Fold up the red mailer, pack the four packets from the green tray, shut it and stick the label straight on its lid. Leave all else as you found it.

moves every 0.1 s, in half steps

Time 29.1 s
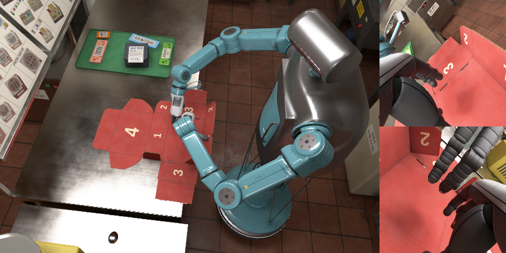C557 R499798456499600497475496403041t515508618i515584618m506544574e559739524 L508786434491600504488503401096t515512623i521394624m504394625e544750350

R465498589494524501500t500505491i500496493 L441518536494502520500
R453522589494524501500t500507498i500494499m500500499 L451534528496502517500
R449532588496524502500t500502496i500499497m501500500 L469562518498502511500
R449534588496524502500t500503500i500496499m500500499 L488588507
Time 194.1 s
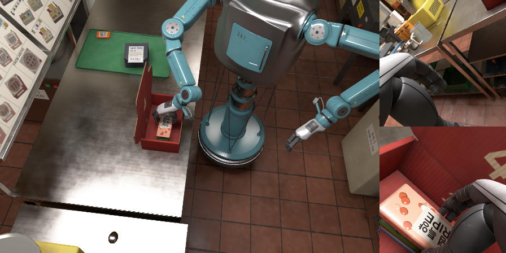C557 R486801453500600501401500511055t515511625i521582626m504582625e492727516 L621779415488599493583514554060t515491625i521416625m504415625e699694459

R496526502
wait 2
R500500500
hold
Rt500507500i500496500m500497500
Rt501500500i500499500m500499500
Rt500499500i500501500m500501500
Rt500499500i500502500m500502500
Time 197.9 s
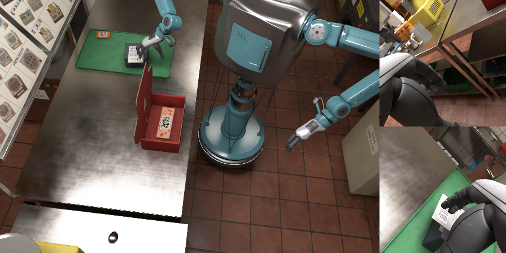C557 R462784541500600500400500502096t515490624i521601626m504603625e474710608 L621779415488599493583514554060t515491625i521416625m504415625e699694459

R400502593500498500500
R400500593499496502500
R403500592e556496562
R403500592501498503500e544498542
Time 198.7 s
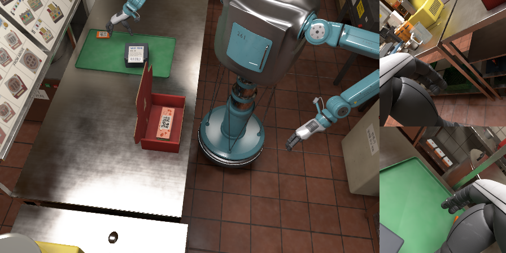C557 R420784580501600500400501498096t515490624i521601626m504603625e491706629 L621779415488599493583514554060t515491625i521416625m504415625e699694459

R403500590502498501500
R403500590502496501500e473506476
R403502592e463512465
R422500574
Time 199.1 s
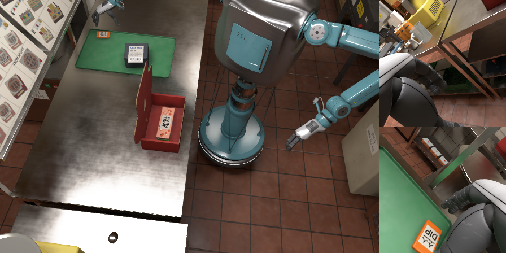C557 R399785599501600500400501496096t515490624i521601626m504603625e485707624 L621779415488599493583514554060t515491625i521416625m504415625e699694459

R460500536
R489500510
hold
hold
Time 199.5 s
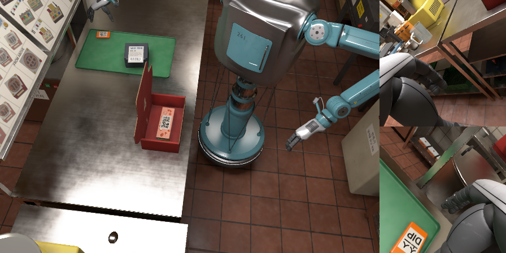C557 R394784604500600500400500496096t515490624i521601626m504603625e483708621 L621779415488599493583514554060t515491625i521416625m504415625e699694459

hold
hold
R501500498
hold
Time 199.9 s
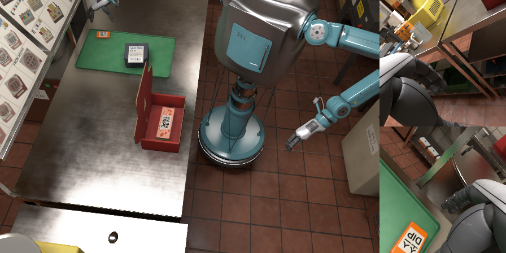C557 R394785604500600500400500496096t515490624i521601626m504603625e483708621 L621779415488599493583514554060t515491625i521416625m504415625e699694459

hold
hold
R496544500498496499500
R491584499498492499500
R486584500500492500500
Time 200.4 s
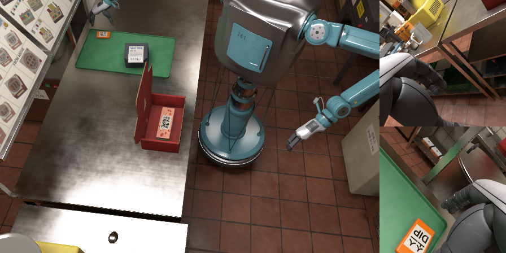C557 R394793603501600499400501493096t515490624i521601626m504603625e479709616 L621779415488599493583514554060t515491625i521416625m504415625e699694459

R487564501502496501500
R492554502501498503500
R496550500
R497542501
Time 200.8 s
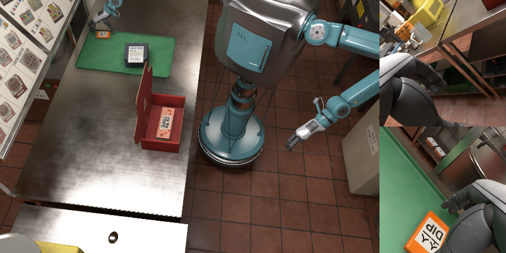C557 R392806604500600500400500490096t515490624i521601626m504603625e473715606 L621779415488599493583514554060t515491625i521416625m504415625e699694459

R500526500
hold
R500500500500500500500
hold
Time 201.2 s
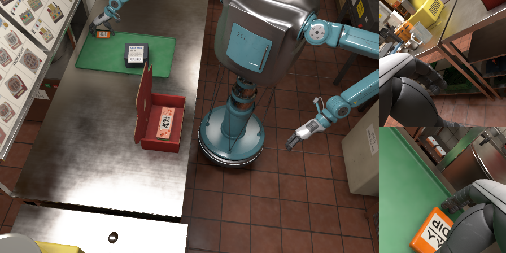C557 R392809604500600500400500490096t515490624i521601626m504603625e473718605 L621779415488599493583514554060t515491625i521416625m504415625e699694459

Rt500502501i500503499
Rt500508501i500498500m500495500
Rt500507501i500498500
Rt500505500i500499500
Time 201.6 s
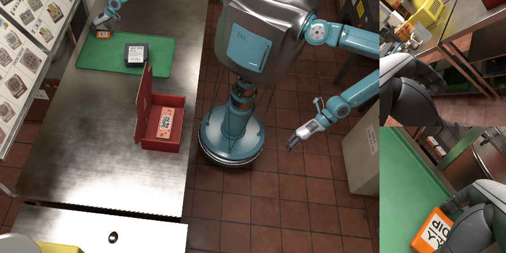C557 R391809604500600500400500490085t515497625i521596627m504599625e473718605 L621779415488599493583514554060t515491625i521416625m504415625e699694459

Rt500503500m500495500
Rt500503500i500504498m500495500
Rt500504500i500506498m500495500
Rt500504500i500509498m500495500
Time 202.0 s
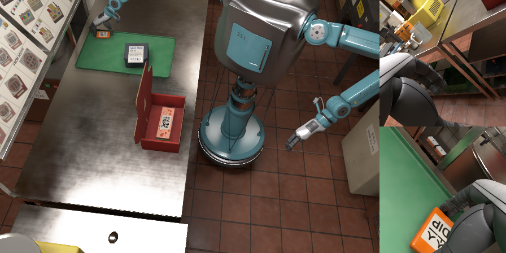C557 R391809604500600500400500490079t515501625i521596627m504594625e473718605 L621779415488599493583514554060t515491625i521416625m504415625e699694459

Rt500503500m500495500
Rt500503500m500495500
Rt500503500m500495500
Rt499500500i500502500m500500499
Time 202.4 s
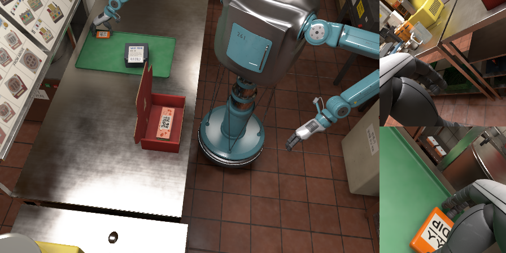C557 R391809604500600500400500490078t515503625i521602625m504590626e473718605 L621779415488599493583514554060t515491625i521416625m504415625e699694459

Rt500505501i500498501m500499500
Rt500511501i500494502m500497500
Rt501513500i500493502m500496500
R500488500m500494500
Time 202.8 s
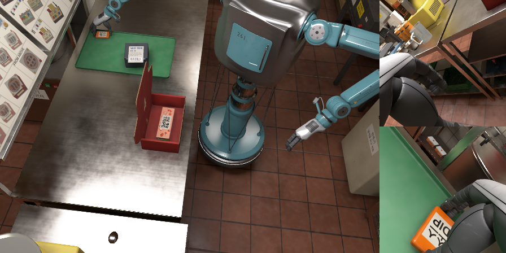C557 R392809604500600500400500490071t516508625i521596627m504592625e473718605 L621779415488599493583514554060t515491625i521416625m504415625e699694459

R500472500t500508500i500497501
R500458500t499507499i500497500m500490499
R501452498
R502462501t499509499i500498500
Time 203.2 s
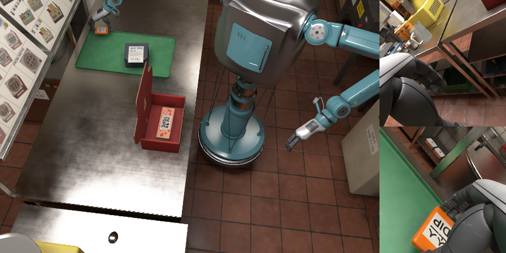C557 R391800604500600500400500491069t516507625i521593627m504590625e475713609 L621779415488599493583514554060t515491625i521416625m504415625e699694459

R502482501t499511499i500498500m501490499
hold
hold
hold
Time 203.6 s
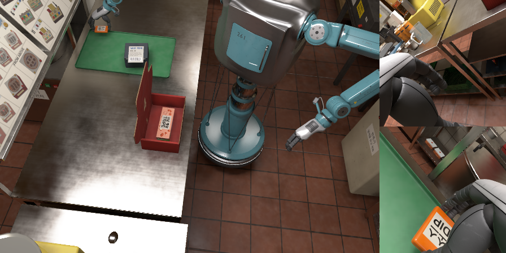C557 R392799604500600500400500490068t515508624i521593627m504590625e476712611 L621779415488599493583514554060t515491625i521416625m504415625e699694459

R505472496
R508442491
R508426491
R527438477
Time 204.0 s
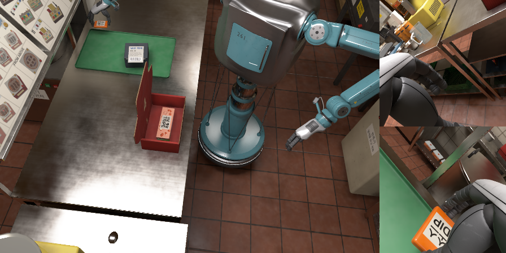C557 R393788602500600500400500491068t515508624i521593627m504590625e480709618 L621779415488599493583514554060t515491625i521416625m504415625e699694459

R552456452
R575474431500502500500
R589488419500504500500
R595498414
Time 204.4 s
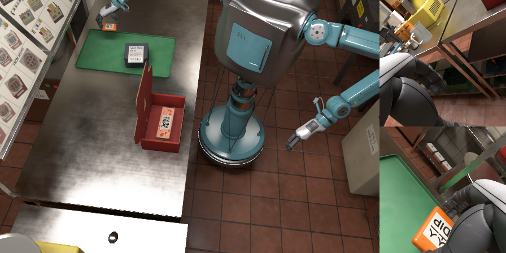C557 R410783587499600500400499492068t515508624i521593627m504590625e489706627 L621779415488599493583514554060t515491625i521416625m504415625e699694459

R596502412498502499500
R597502410499504497500
R597502410
R597500410498502499500
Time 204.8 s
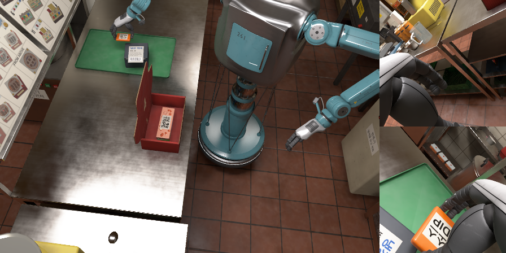C557 R430783569499600500400499495068t515508624i521593627m504590625e490705628 L621779415488599493583514554060t515491625i521416625m504415625e699694459

R596502412498502499500
R596502412
R596502412499504497500
R596500412
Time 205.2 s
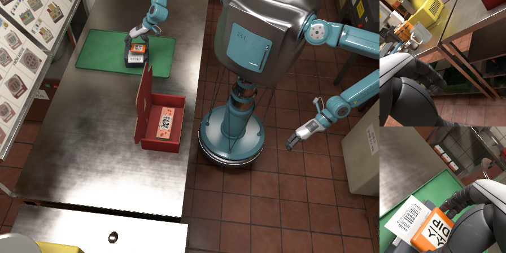C557 R451783550500600500400500497068t515508624i521593627m504590625e483707621 L621779415488599493583514554060t515491625i521416625m504415625e699694459

R595500414501504498500
R595500414
R595500414500502500500e440524374
R596502412500504500500e444518353
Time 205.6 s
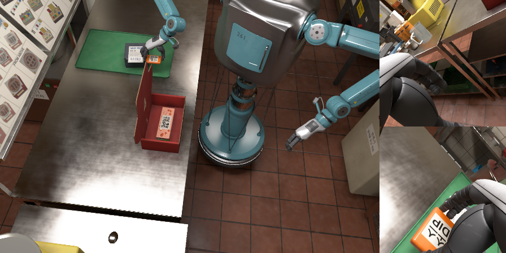C557 R471783532499600500400499499068t515508624i521593627m504590625e470712600 L621779415488599493583514554060t515491625i521416625m504415625e699694459

R594500413e461518338
R594500413501502498500e481524336
R589500409501504498500e501528339
R565502402e516524356
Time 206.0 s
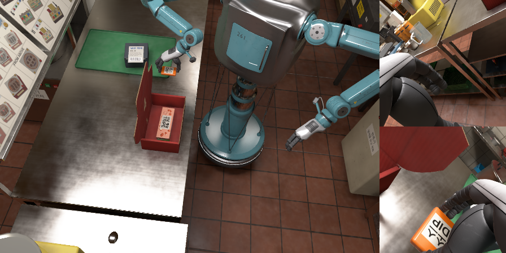C557 R490783513499600500400499502068t515508624i521593627m504590625e465717565 L621779415488599493583514554060t515491625i521416625m504415625e699694459

R532502387498504499500e523514382
R504500379498506499500e527504401
R490500375498506499500e533502412
R485502372498504499500e537500417
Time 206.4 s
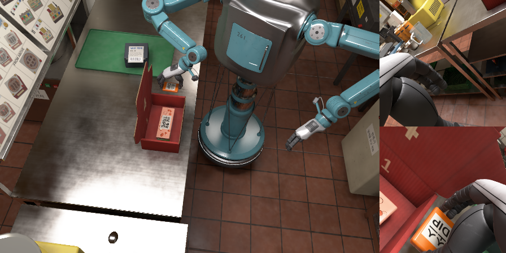C557 R491784487500600500400500506068t515508624i521593627m504590625e471719542 L621779415488599493583514554060t515491625i521416625m504415625e699694459

R482502372500504500500e544502416
R480502371500506500500e550500418
R481506374497506501500e557502418
R482532394e558518431
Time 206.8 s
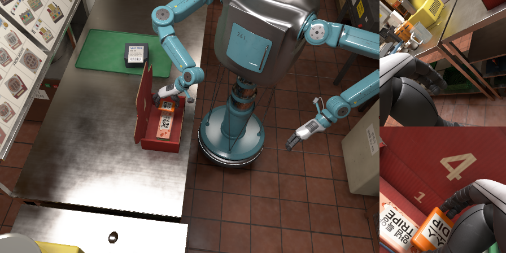C557 R487785461500600501401500510068t515508624i521593627m504590625e482719524 L621779415488599493583514554060t515491625i521416625m504415625e699694459

R486570425e557546451
R490580460499500502500
R492562486
R497536498
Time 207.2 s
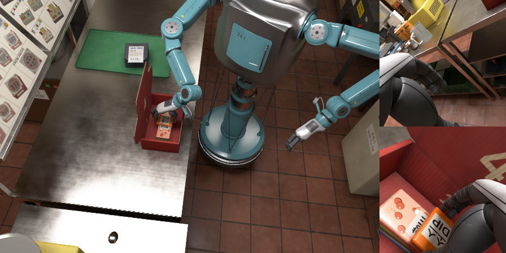C557 R486799453500600501401500511068t515508624i521593627m504590625e492727517 L621779415488599493583514554060t515491625i521416625m504415625e699694459

hold
R499504502
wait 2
Rt500508500m500493500
Rt500502500i500499500m500498500
Rt500499500i500501500m500501500
Rt500499500i500502500m500501500
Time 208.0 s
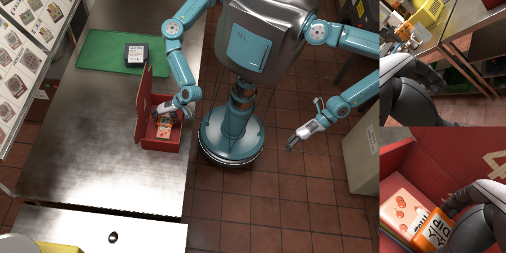C557 R486799453500600500401500511071t515506624i521593627m504591625e492728517 L621779415488599493583514554060t515491625i521416625m504415625e699694459

Rt500498500i500503500m500502500
Rt500498500i500503500m500502500
Rt500493500i500505499m500506500
Rt500490500i500506498
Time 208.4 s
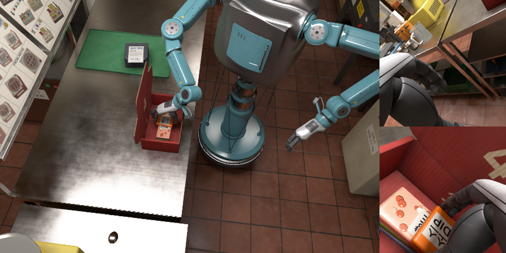C557 R486800453500600500401500511079t515502624i521598627m504595625e492728517 L621779415488599493583514554060t515491625i521416625m504415625e699694459

Rt500492500
Rt500496500m500501500
R500488500i500503499
R500442500500498500500t500501500
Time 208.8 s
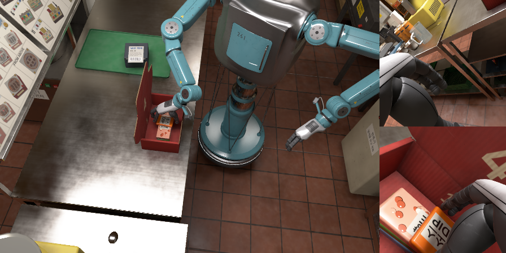C557 R486798453500600500401500511086t515496624i521598627m504597625e492728517 L621779415488599493583514554060t515491625i521416625m504415625e699694459

R500402504500492500500i501504498
R503410521499472502500i501502498e449444536
R504440538498450503500e436452559
R505464548498436503500i500503498e433460576
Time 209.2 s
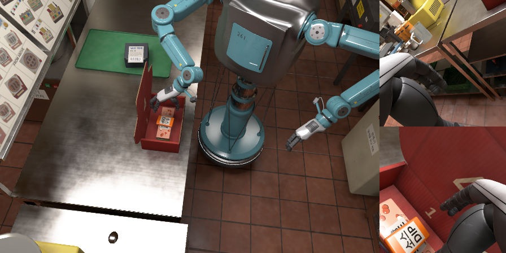C557 R486781458498600498401498485085t515497624i521596627m504597625e481718525 L621779415488599493583514554060t515491625i521416625m504415625e699694459

R506472554498430503500i500504498
R508476555498428503500i500504498
R509476556500428504500i500504498
R509476556500428504500i500504498
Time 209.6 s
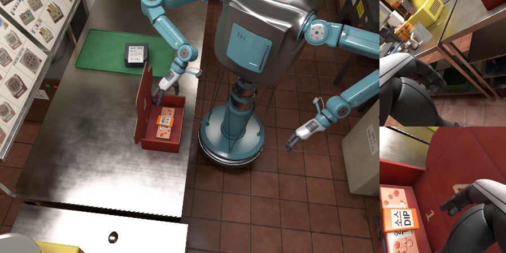C557 R488776470496600495423494437085t515497624i521596627m504597625e469712544 L621779415488599493583514554060t515491625i521416625m504415625e699694459

R508476555498428503500i500504498e468472610
R506478554498428503500i500504498e476474615
R507478549498434503500i500504498e488476601
R505486529499460502500i500504498e494490565
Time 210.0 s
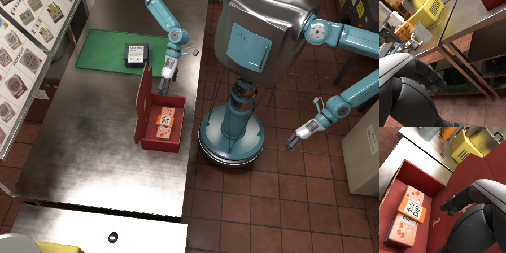C557 R489771481496600491461491408084t515497624i521596627m504597625e464707567 L621779415488599493583514554060t515491625i521416625m504415625e699694459

R502496508500486500500i500504498e499498521
Ri501504498
Ri501504498
Ri501505498
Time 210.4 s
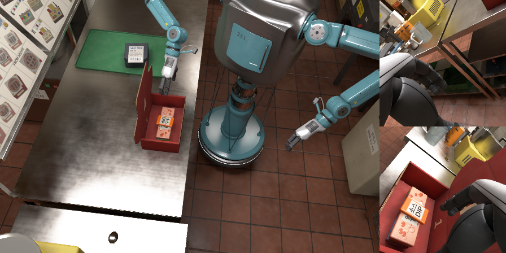C557 R489771481496600492464491407084t515497624i521595627m504597625e464706569 L621779415488599493583514554060t515491625i521416625m504415625e699694459

Ri500505498
hold
R497500501i500504498
Ri500504498
Ri500504498
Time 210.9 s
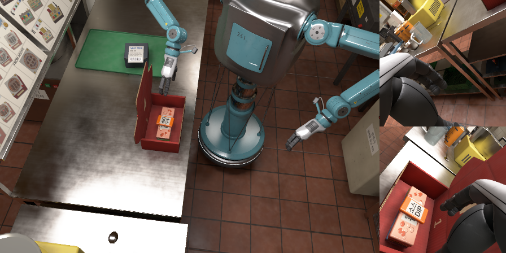C557 R489771481496600492463491407084t515497624i521596627m504597625e464706570 L621779415488599493583514554060t515491625i521416625m504415625e699694459

Ri500504498
Ri500504498
Ri500504498
Ri500504498 B501502497
Ri500504498 B502507490
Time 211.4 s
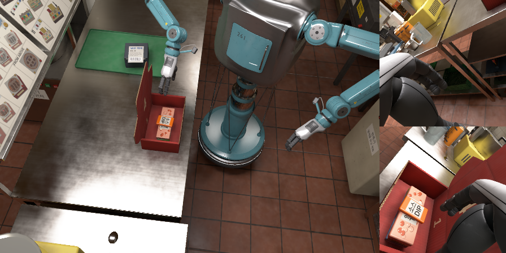C557 R489771481496600492463491408084t515497624i521596627m504597625e464706570 L620779414488599493583514554060t515491625i521416625m504415625e699694459

Ri501504498 B504514481
Ri501505498 B507521472
Ri501505498 B510527463
B512532455
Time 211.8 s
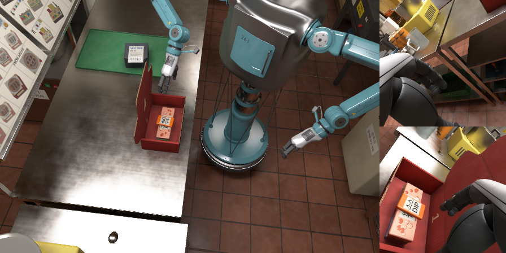C557 R489771483496600492454491412085t515497624i521596627m504597625e472706573 L614779404488599494588514545060t515491625i521416625m504415625e697694443

Ri500504498 B514537447
Ri500504498 B516542440
Ri500504498 B517546435
Ri500504498 B519549430
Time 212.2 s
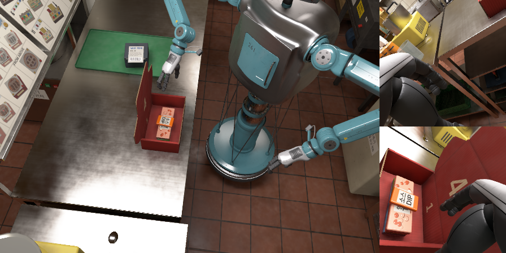C557 R490771486494600493438491422084t515497624i521596627m504597625e489706578 L597779385487599496595514528060t515491625i521416625m504415625e687694409

Ri500504498 B520552426
Ri500504498 B521554423
Ri500504498 B522554422
Ri500504498 B522554422
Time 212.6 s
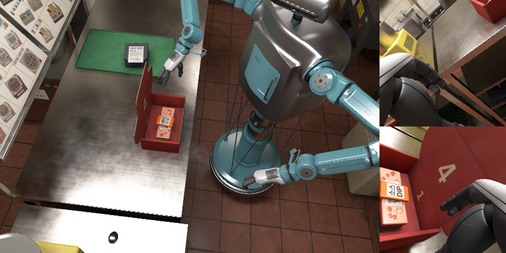C557 R492771491492600495421491439084t515497624i521596627m504597625e513706580 L571779366486599500599514504060t515491625i521416625m504415625e664694369

Ri500504498 B522554422
Ri500505498 B521554424
B520552427
B519548431
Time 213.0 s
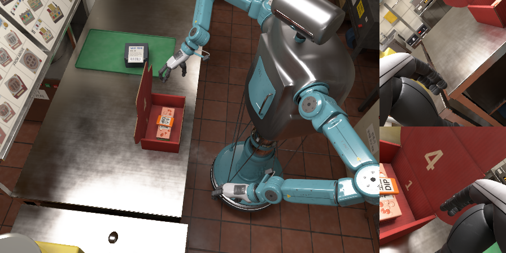C557 R494771494491600497409491459085t515497624i521596627m504597625e536706576 L543779354487599503597514481060t515491625i521416625m504415625e633694335

Ri501504498 B517544435
Ri501504498 B515541442
B513536449
Ri500504498 B511531456
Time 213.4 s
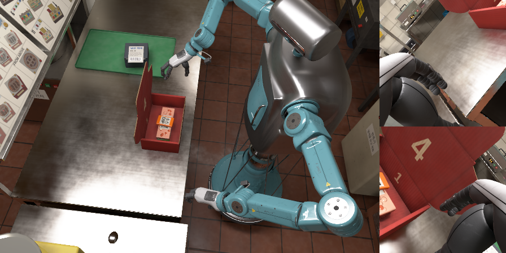C557 R496771496491600498403491476084t515497624i521596627m504597625e553706569 L520779350487599505592514464060t515491625i521416625m504415625e604694314

Ri500504498 B509525464
Ri500504498 B507519473
Ri500504498 B504512483
Ri500504498 B501506492
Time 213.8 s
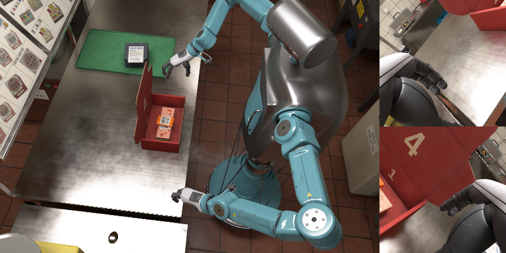C557 R497771497491600499402491483084t515497624i521596627m504597625e560706565 L510779350488599506589514458060t515491625i521416625m504415625e589694307

R502500501i500504498
Ri500504498
Ri500505498
Ri500505498
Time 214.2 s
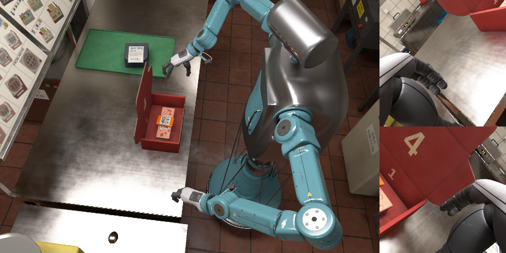C557 R498771497491600499402491483084t515497624i521596627m504597625e561706565 L510779350488599506589514457060t515491625i521416625m504415625e589694306

hold
hold
R502484504503476507500t500502500i500506498m500498500 L486478536497522508500t500499500i500501500m500501500
R503468507506452513500t500508500i500502498m500493500 L471458572496544514500t500494500i500507500m500507500
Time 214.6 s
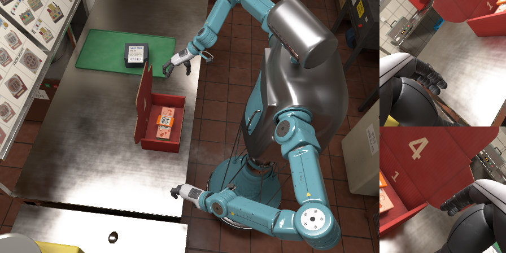C557 R498768497488599499405488472083t515498624i521596627m504596625e562706566 L508776355485599507584517448060t515491625i521416625m504416625e588693306

R502464511507444519500t500513500i500496498m500488500 L466452587495554516500t500489500i500512500m500512500
R502466511505446518500t500512500m500488500 L466454583496552517500t500489500
R504466509506446516500t500512500m500488500 L466452580496552517500t501493499i500504499m500502499
R505466508508446514500t500511500i501495499m500488500e529470511 L466450580495552518500t500501500i500501500m500501500
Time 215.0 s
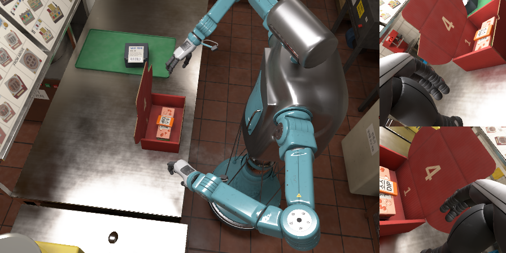C557 R498761499477597497426480436060t515512624i521592625m504582625e572702570 L501766372477597510556522420039t515480624i521427625m504426625e579698307

R502466508506448516500t500511500i501489500m500489500 L467452578497550519500t500499500i500501500m500501500
R501468510506450516500i500487500m500495500 L467456574496546517500t501488498i500509499m500506499
R501470510508452514500t500502500i500488500m500496500e515502507 L469458571496546514500t500498500i500501500m500502500
R499470509508452514500t500502500i500490500e510518504 L467458571496546514500
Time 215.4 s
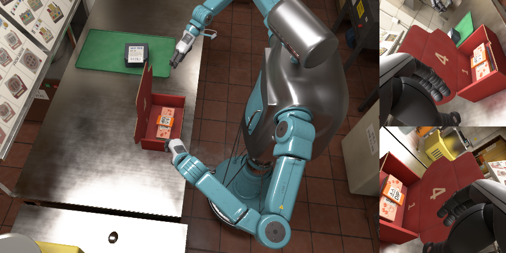C557 R498754501468594492455477414040t515520624i521578625m504574625e576698572 L494756388470594517523524406030t516475624i521431625m504429625e568727312

R495470508508446514500t500504499i500498500m500497500e497524501 L461458577495552516500t499505501e398558568
R484468506509438515500t500499500i500499500m500499500e477516492 L451458580492558516500
R462474497515434514500t500501500i500498500e438504475 L438466572486560515500
R437484488520436510500t500509498i500491498m500497499e404494453 L426478560481560514500
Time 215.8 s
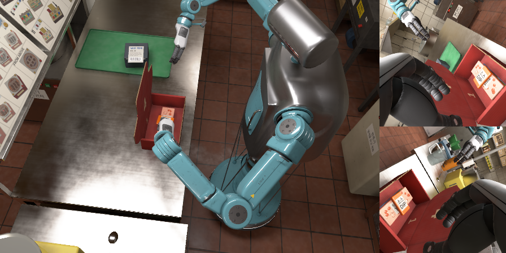C557 R492748502464592484499483401036t515521624i521574625m504572625e570702570 L482748404469592523480517404036t515479625i521428625m504428625e544736329

R416490482525436506500t499500500i500497500m500501500e378492427 L417488549480562513500
R410494481525440506500t500498500e376490409 L414492542478560512500
R416496482523448505500t500495501i500503501 L423496536479552510500
R426496486521454504500 L433498531480546509500
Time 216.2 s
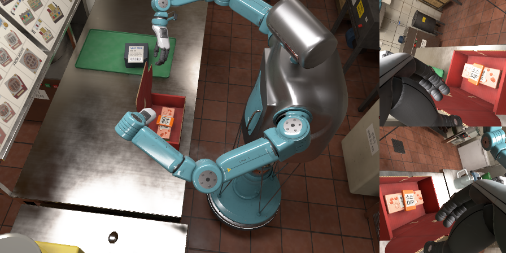C557 R475747498468593485540499408035t515522624i521572625m504572625e546700552 L465747413472593522441501419036t515479625i521428625m504428625e523726354

R445498489517464504500 L448498522484534506500
R472500496 L473498509490516505500
R492500502503496502500 L493500500
hold
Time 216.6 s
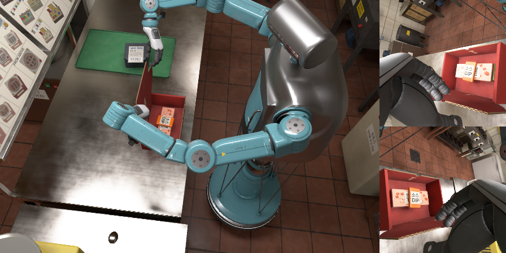C557 R469747496468594485551504414036t515522624i521572625m504573625e537700540 L461746415472594520432495427036t515479625i521428625m504428625e517717366

hold
hold
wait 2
R499498502
R499500502
